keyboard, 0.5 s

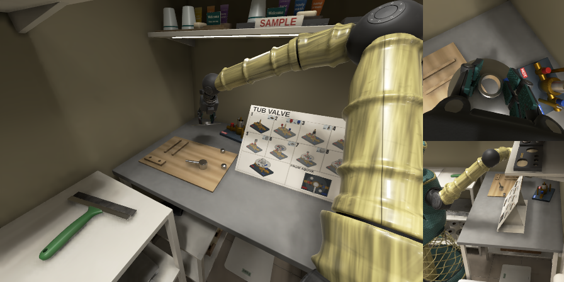R -30 340 803, -15 86 50, 97 4 22, 52. Base. Head -30 31. Camera 495, 0 52 86, 100 0 0

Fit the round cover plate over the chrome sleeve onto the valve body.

> d59 r15 w23 i1 e19 l5 x10
